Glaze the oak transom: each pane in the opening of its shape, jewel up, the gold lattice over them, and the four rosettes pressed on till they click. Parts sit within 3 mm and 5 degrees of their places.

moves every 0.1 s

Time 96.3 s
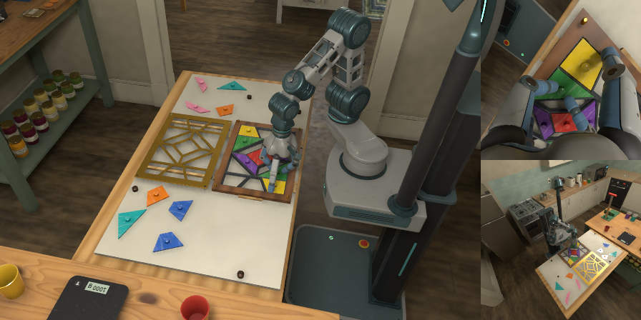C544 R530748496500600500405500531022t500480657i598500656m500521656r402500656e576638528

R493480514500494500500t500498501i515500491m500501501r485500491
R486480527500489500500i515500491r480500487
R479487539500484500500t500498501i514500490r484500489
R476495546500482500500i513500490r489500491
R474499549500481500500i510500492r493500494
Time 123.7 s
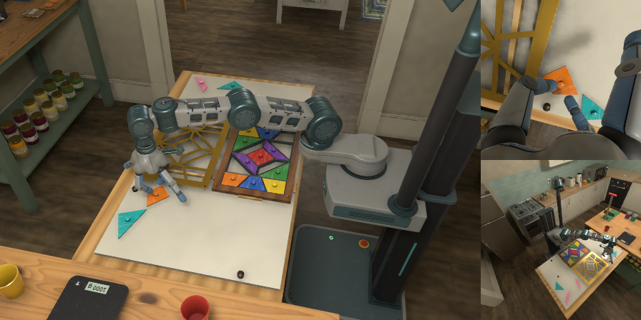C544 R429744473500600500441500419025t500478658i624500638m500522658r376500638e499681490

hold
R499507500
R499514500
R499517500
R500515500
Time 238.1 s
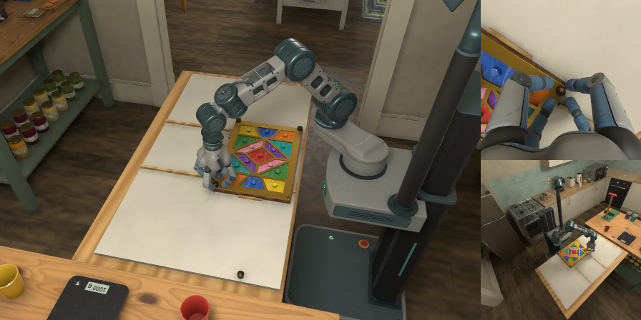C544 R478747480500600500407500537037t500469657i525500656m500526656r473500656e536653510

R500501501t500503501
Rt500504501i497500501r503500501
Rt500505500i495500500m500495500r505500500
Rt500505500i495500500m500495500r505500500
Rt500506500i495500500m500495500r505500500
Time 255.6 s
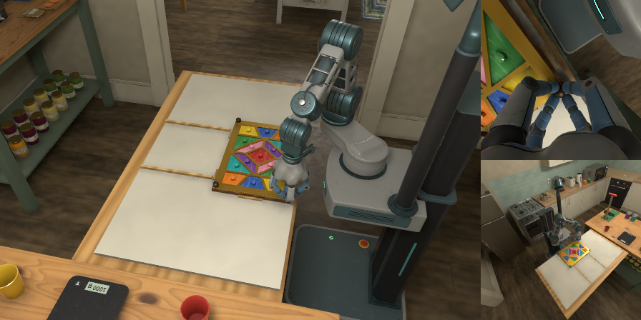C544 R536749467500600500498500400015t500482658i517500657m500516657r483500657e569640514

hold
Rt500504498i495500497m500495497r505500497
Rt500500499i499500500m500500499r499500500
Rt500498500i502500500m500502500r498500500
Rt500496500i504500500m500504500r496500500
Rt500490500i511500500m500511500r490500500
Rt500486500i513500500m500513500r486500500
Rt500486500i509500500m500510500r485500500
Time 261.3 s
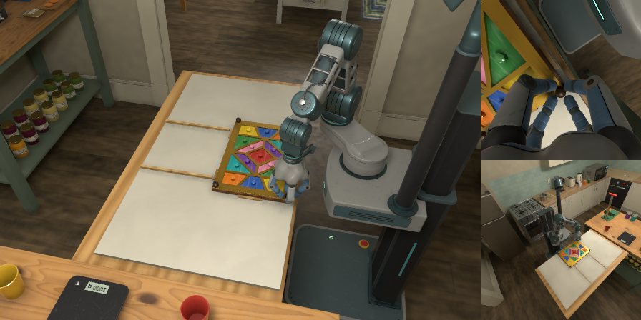C544 R536749467500600500498500400024t500478658i520500658m500520658r479500658e569640514

Rt500505500i494500500m500494500r506500500
Rt500506500i497500500m500494500r506500500
Rt500504498i493500497m500493497r506500497
Rt500510494i483500490m500484490r516500491
Rt500516490i473500483m500474483r525500484
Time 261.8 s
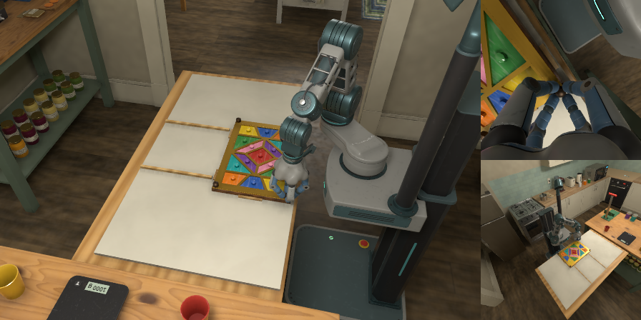C544 R536749467500600500498500400015t500482658i517500658m500517658r483500658e569640514

Rt500517489i473500482m500473482r526500483
Rt500517491i473500483m500474484
Rt500516491r525500484
hold
R500499500
R500498500
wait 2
Rt500508496i486500493m500486493r513500493
Rt500501500i499500500m500501500r499500500
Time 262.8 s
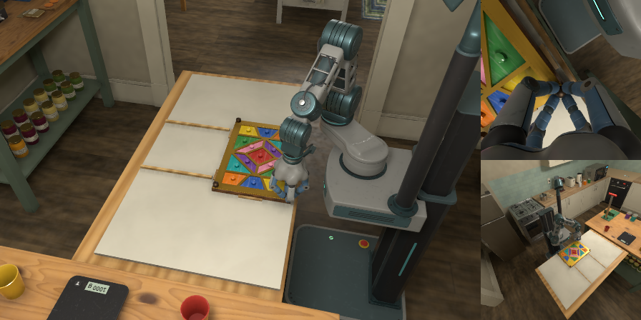C544 R536749467500600500498500400014t500483657i516500658m500516658r483500657e569640514

R500498500t500498500i502500500m500502500r498500500
R500498500t500496500i504500500m500504500r496500500
Rt500491499i510500499m500510499r491500499
Rt500490500i510500499r491500500
Rt500494501i507500500r494500500
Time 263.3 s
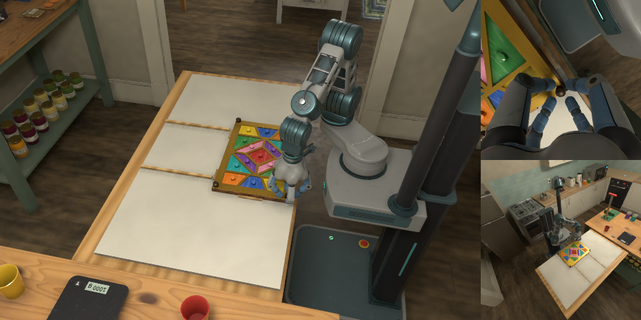C544 R536748467500600500498500400034t500473657i526500657m500526657r474500657e569640515

Rm500503500
R500497500
R500493500
R500487500t500488500i512500500m500512500r487500500
R500483500t500476500i524500500m500524500r475500500
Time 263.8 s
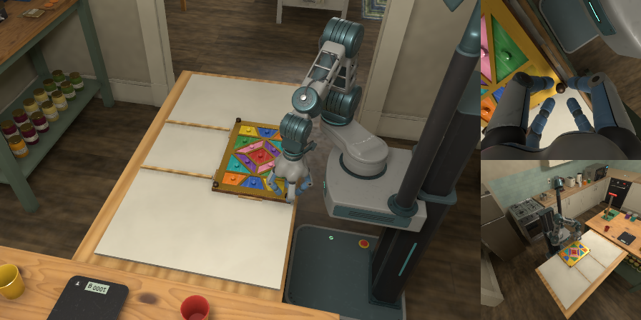C544 R536744467500600500498500400047t500466658i533500658m500533657r467500657e570639516

R500475501
R500465500m500515500
R499455500e513496515
R499449499
R498448499
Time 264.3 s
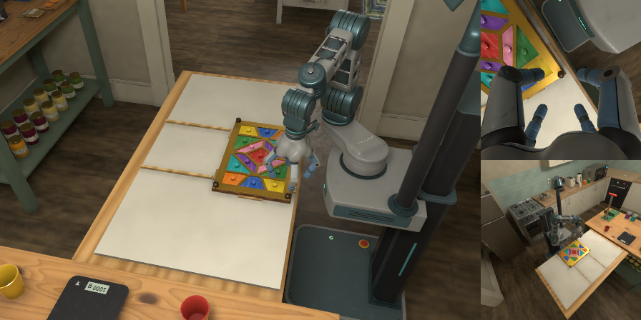C544 R536722467500600500498500400084t500448658i552500658m500551657r448500657e575637523

R494452497
R490465496
R487481494
R487494494
hold
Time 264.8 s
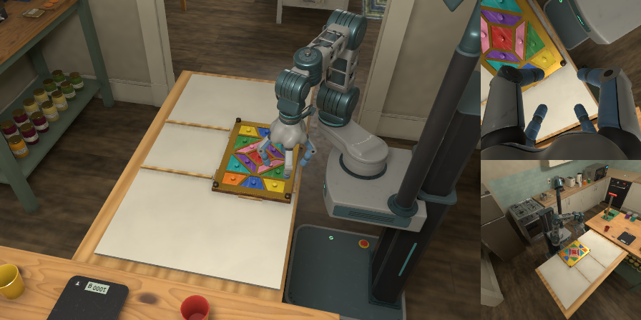C544 R531710465500600500498500400084t500448658i552500658m500552657r448500657e573637523

hold
hold
hold
hold
hold
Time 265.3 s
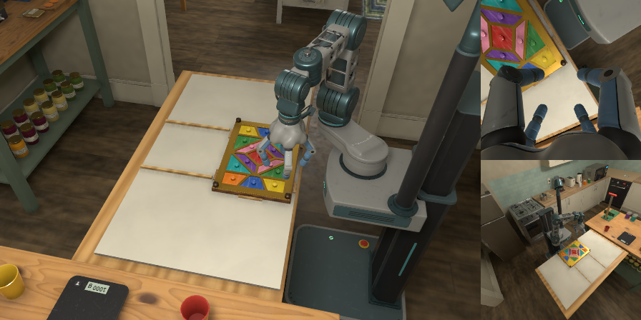C544 R531710465500600500498500400084t500448658i552500658m500552657r448500657e573637523

hold
hold
hold
hold
hold
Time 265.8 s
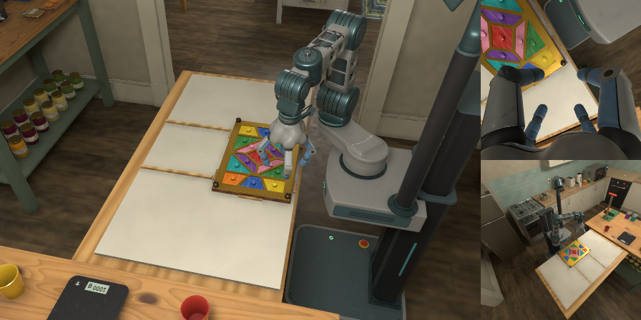C544 R531710465500600500498500400084t500448658i552500658m500552657r448500657e573637523

done
